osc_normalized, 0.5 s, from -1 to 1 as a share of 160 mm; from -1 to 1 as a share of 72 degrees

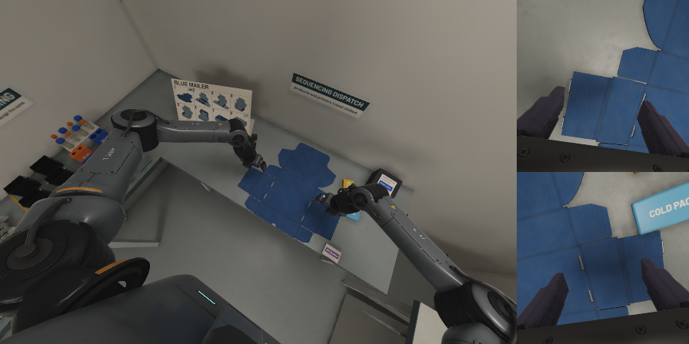R 508 -150 905, 12 5 -99, -3 -100 -6, 94. L 510 234 908, 18 -11 -98, 7 -99 13, 94. Base. Camera 209 30 1687, 33 20 -92, 53 -85 0

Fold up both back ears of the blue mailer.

[-0.001, 0.002, -0.071, 0.000, 0.000, 0.000, -1.00, -0.001, -0.001, -0.073, 0.000, 0.000, 0.000, -1.00, 0.000, 0.000, 0.000]
